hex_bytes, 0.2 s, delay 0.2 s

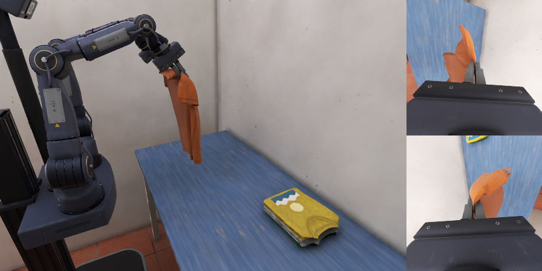R -78 172 920, 53 82 24, -75 58 -33, 4. L -196 171 1190, 49 81 31, 75 -58 33, 2. Base. Camera 731, -2 42 91, 100 4 0

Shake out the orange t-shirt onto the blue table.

8008077F4800800800F158017F97F4800800800FFF805800800
